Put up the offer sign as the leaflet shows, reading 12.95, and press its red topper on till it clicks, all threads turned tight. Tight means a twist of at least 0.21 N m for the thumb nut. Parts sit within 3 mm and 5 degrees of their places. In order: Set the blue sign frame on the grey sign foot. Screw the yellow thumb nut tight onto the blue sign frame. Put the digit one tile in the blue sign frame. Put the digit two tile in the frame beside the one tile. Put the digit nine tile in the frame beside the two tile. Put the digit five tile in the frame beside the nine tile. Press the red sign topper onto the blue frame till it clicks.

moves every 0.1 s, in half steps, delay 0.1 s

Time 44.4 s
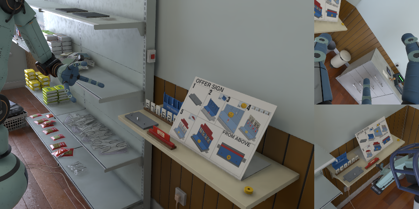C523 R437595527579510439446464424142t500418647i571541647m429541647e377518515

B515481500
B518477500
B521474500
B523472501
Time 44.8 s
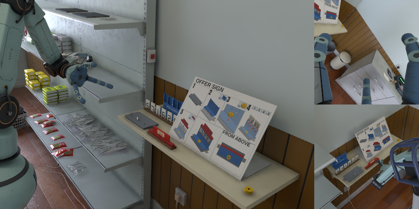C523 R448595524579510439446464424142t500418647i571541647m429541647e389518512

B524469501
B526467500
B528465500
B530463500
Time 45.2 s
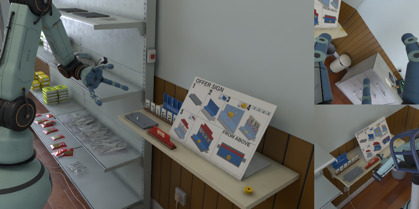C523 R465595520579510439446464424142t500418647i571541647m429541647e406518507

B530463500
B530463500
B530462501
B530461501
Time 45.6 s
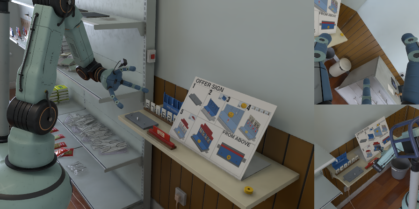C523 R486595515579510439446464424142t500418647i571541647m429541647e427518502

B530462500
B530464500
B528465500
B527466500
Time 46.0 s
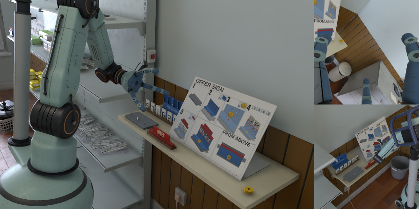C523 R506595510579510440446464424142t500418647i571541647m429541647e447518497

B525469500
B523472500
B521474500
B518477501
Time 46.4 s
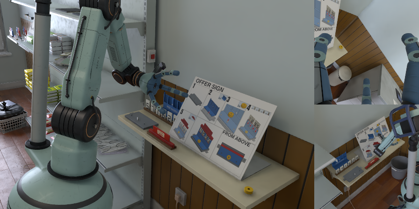C523 R523595506579510440446464424142t500418647i571541647m429541647e463518493

B515481501
B512484500
B510488500
B507492500
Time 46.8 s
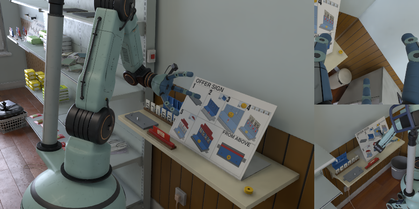C523 R533595503579510440446464424142t500418647i571541647m429541647e472518491

B504495500
hold
hold
hold
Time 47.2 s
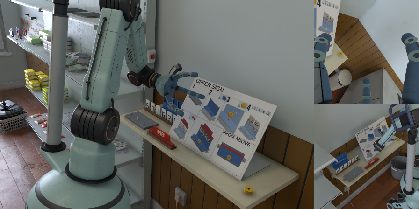C523 R535595502579510440446464424142t500418647i571541647m429541647e473518490

hold
hold
R500500514508504499500t500505500i495497500m505497500
R497500533516508497500t500512500i490494500m510494500
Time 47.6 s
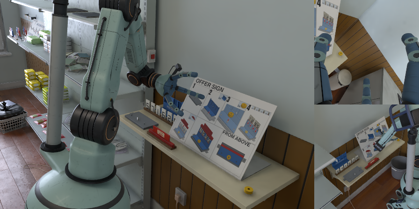C523 R535595503579511439446465423142t500418647i571541647m429541647e473518491

R498502557528516495500i490494500m510494500
R498504573539524493500t500510499i491495499m509495499
R499506579547528492500t500506500i491495500m509495500
R499504575547530490500t500505500i490495500m510495500
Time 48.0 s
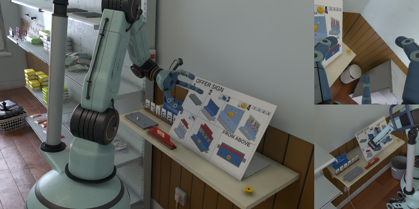C523 R534596516570523433434486426119t500432647i558534647m442534647e475521498

R498504569547532488500t500505500i490494500m510494500
R499504565547534488500t500507500i490494500m510494500
R500504561545534488500t500508500i490494500m510494500
R500504559543536489500t500508500i490494500m510494500
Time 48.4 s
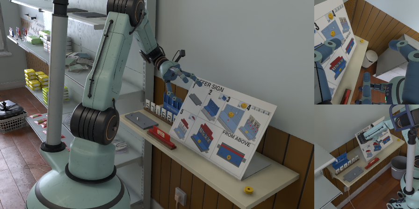C523 R533598531555543429418515445097t500439647i547527647m453527647e478525505

R500504557540538487500t500508500i490494500m510494500
R499506555540538487500t500508500i490494500m510494500
R499506553538540487500t500509500i495498500m504497500
R499504551538542487500t500510500i495498500m505497500
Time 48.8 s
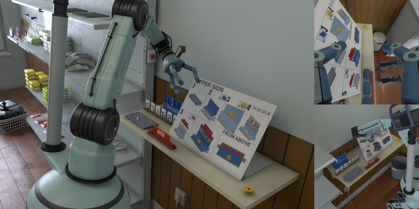C523 R532599543540560431409535479072t500449647i535520647m465520647e481529511

R500506551536542488500t500512500
R500506551534542488500t500503500i494496499m506497499
R500506549535544490500t500511498i483490495m517491495
R500506547535546490500t500504499i496497499m504498499
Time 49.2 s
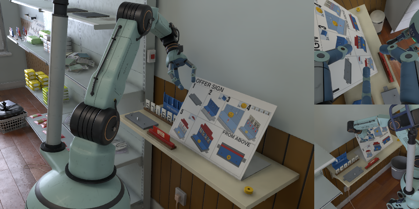C523 R531601555524575439412544519058t500459647i530518646m469517646e485533515

R500506547533548490500t500503500i504502501m496502501
R498508547531548493500
R500508547529548493500
R500508547529550493500
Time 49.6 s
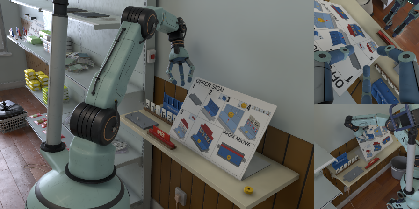C523 R530603566510587452430540559055t500463646i530517647m470517647e488537518

R500508547528550495500m499501500
R498508547528552497500
R498510547526552498500
R498510547524552500500
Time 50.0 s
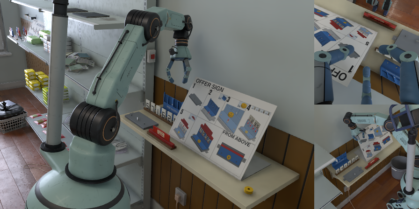C523 R529605576497595469460527588058t500463646i531518647m468518647e491539519

R500510547525552502500
R500512547525552502500
R498512549523552504500
R498514549523554506500
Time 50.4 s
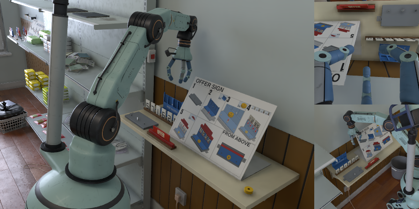C523 R529607587488599489498511599058t500463646i532518647m468519647e493540519

R499516551521554507500
R497516551522554508500
R497518553522552510500
R497522553520552513500
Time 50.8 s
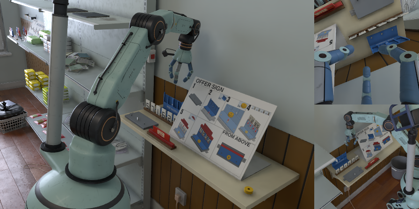C523 R528611599482598510538497593058t500463646i532518647m468519647e494541519

R497526555519552515500
R498530559521552517500
R496538561521552517500
R496548560519548517500
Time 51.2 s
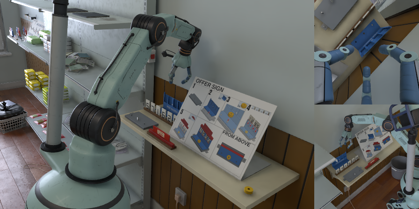C523 R527616611479594529567492573058t500463646i532518647m468519647e495542519

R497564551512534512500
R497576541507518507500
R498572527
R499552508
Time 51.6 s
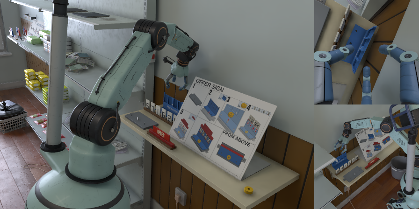C523 R526630623480588542585495552058t500463646i532518647m468519647e498549525

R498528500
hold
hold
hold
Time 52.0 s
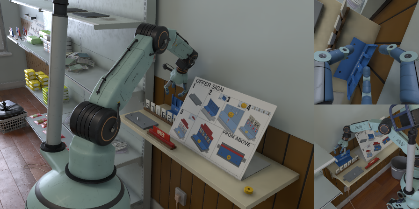C523 R526636624480588543585494552058t500463646i532518647m468519647e498550526

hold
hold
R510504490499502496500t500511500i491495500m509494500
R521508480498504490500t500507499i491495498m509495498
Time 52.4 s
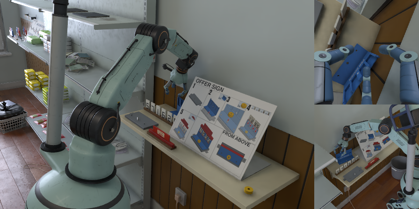C523 R526636624480588543585494552057t500463646i531518647m468519647e498550526

R531512477499504484500t500503500i496498500m503498500
R538518473498506478500t500504500i496498500m504498500
R542522473498508474500t500511497i488493496m512493496
R540524475496510474500t500504500i498498500m503498500
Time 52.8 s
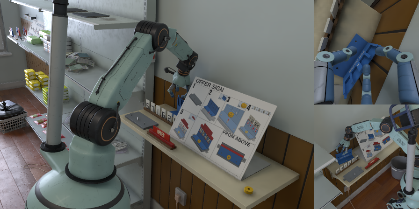C523 R534639619494590543586483549041t500471646i524514646m475514646e497546523

R535524478496510474500t500507498i490494497m509495497
R531522481498508476500t500497502i504503502m496502502
R522520486499506482500
R515522491498504486500m495503502
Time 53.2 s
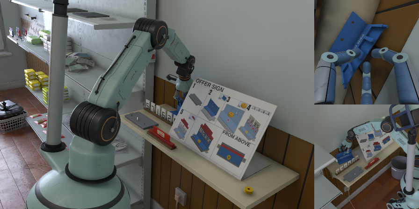C523 R542644614513590541584468544028t500477646i518511645m481511645e496545522

R506526497498504488500
R500528500498504490500
R498524500499502492500i501500500
R498518500499502494500
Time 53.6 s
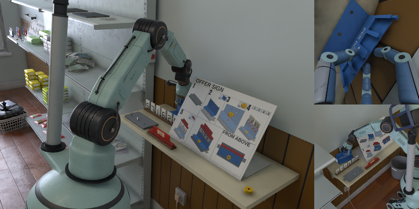C523 R544649613520590540583463542035t500474647i522513646m478513646e496546523

R494510499498498500500
R488504498495496507500
R486500498492494512500
R484500501491492516500
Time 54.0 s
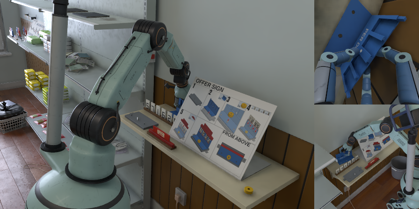C523 R542652613519591537582465544036t500474647i522513646m478513646e496547525

R484498503491492516500
R482498503491492516500
R482500503491492518500
R485500505491490518500
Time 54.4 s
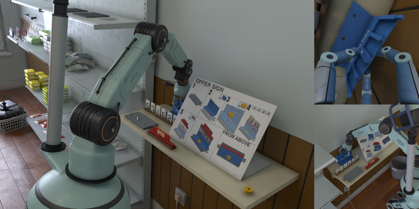C523 R537651613506595531583478551036t500474647i522513646m478513646e498551527

R485500505489490518500
R485500505489492516500
R490500504493496509500
R496500501499498504500
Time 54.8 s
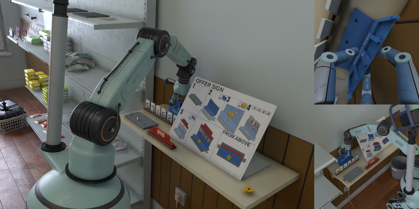C523 R534651614492597524581492558036t500474647i522513646m478513646e499556529

hold
hold
R504500501498500498500
R509500503495500497500
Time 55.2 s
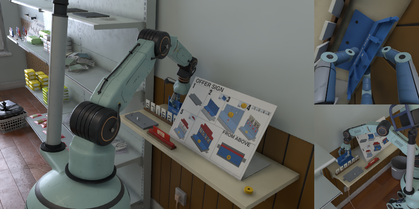C523 R534651614491597524581493558036t500474647i522513646m478513646e500556529

R511502502495500497500
R508502501
R504500501498500498500
R502500500
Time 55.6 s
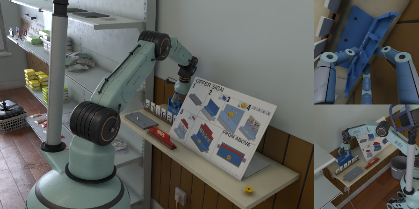C523 R536651614493597521581493558036t500474647i522513646m478513646e500558531

hold
Rt500505500i496498500m504498500
hold
Rt500505500i496498500m504498500
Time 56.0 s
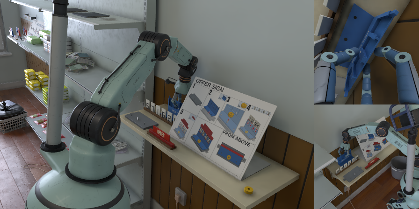C523 R536652614493598520581493558032t500477647i521512646m479512647e500558531

Rt500505500i496498500m504497500
Rt500505500i496498500m504497500
Rt500505500i496498500m504497500
Rt500505500i496497500m504498500
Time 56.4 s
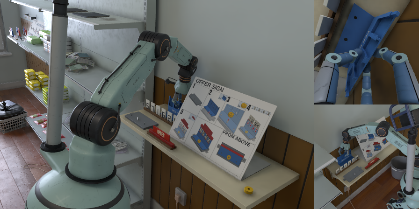C523 R536652614493598520581493558021t500482647i517510646m483509647e500558531

Rt500501500i496497500m504498500
Ri496497500m501500500
Ri495497500m499500500
Ri495497499
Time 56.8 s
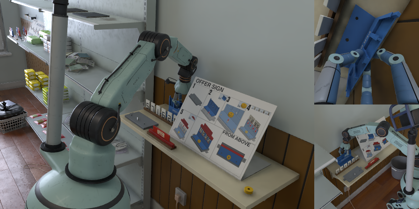C523 R536651614493598520581493558017t500483647i513508647m486509647e500558531

R500500500i495496499
Ri494496499
Ri495496499
Ri494495499
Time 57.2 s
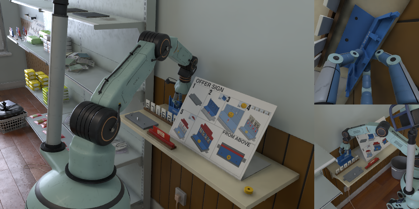C523 R536651614493598520581493558015t500483647i510507648m485509647e500558531

Rt500506497i493495496m506497497
Rt500516492i482488487m519489489
Rt500525485i472482475m528484479
Rt500527484i472480473m526484479
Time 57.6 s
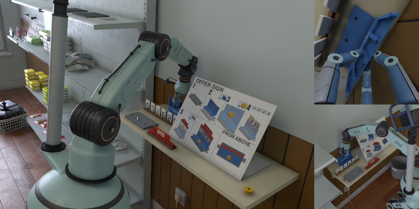C523 R536652614493598520581493558006t500484646i504506646m492506644e500558531

Rt500527484i474480475m522485482
Rt500526484
Ri475480475
Ri476479475
R500496500
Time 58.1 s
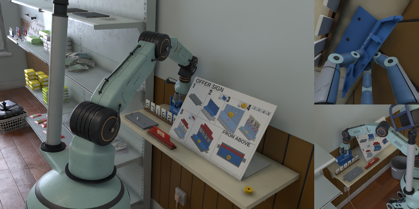C523 R536652614493598520581493558005t500485646i503506645m493506643e500558531

R500476500
R498452500
R494428499i477479476m524485480
R489416498
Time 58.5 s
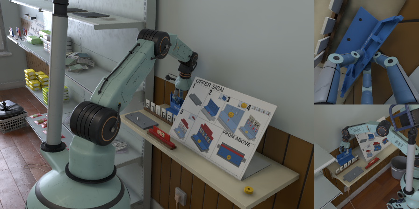C523 R535642614493598521581493559005t500485646i503506645m493506643e499554529

R475420496
R456436491
R435460487
R420482483
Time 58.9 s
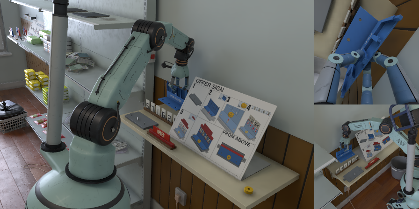C523 R528629613494598521581493558005t500485646i503506645m493506643e495547525

R414504484
R412518484i477478477m523485481
R416530484
R424536484
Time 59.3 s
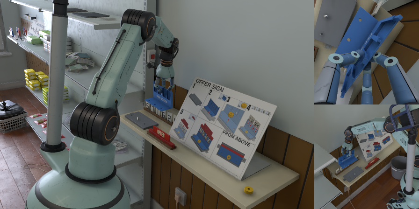C523 R510631609494598521581493558004t500485646i503506645m493506643e486538520

R445538489
R466532494500500502500
R485520496
hold
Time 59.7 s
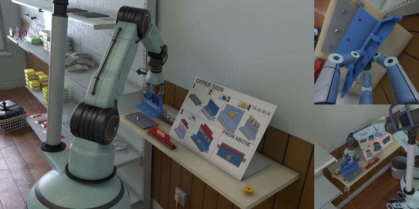C523 R499639607493598521581493558004t500485646i503506645m493506643e482536520

R500500500
Ri478477477
hold
R493502495500498502500
R484504489498496502500
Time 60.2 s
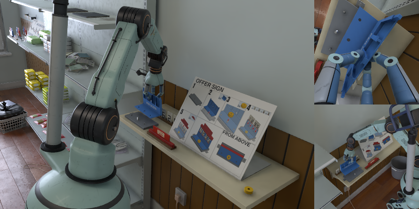C523 R499639607493598521581493558004t500485646i503506645m493505643e482536520

R473508482497492505500
R468514479497488507500
R473514482497490507500
R484512489497494505500t500527483i479477478
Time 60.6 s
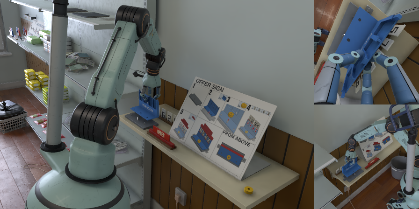C523 R493642603488598518577497564004t500485646i503506645m493505643e481535519

R491508495
hold
R500500498
hold
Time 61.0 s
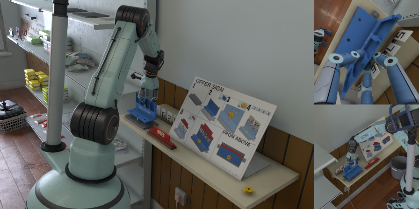C523 R491643602487598517576499565004t500485646i504506645m493505643e481535519

hold
R500502500
R500508500502498500500
R500510500
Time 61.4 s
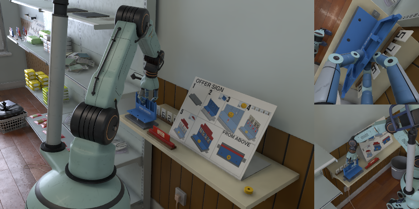C523 R491644602486598517576499565004t500485646i504506645m493505643e481535520

R502510500500500500500
R500510500
R500510500t499527483i480476478
R500510500
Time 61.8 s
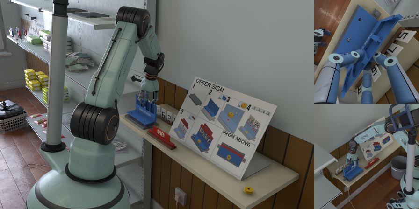C523 R491646602486598517576499565004t500485646i504506645m493505643e481536521

R500510500
R500510500
R500510500
R500510498
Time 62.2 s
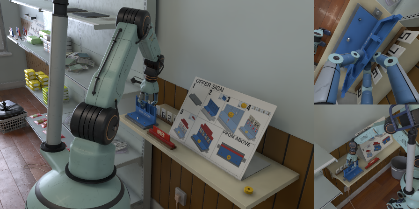C523 R491649602486598518576499565004t500485646i504506645m493505643e482537522

R500508498
R500500500
hold
hold
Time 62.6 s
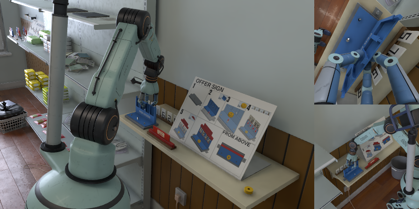C523 R491649602486598518576499565004t500485646i504506645m493505643e482537522

R500500498t499528482i481476479
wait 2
Rt499522487i482483484m518488486
Rt500508496i494493496m506496496
Rt500499500i501500500m499500500
Rt500497500i503501500m497501500
Rt500495500i504502500m496502500
Rt500492500i515506500m492503502
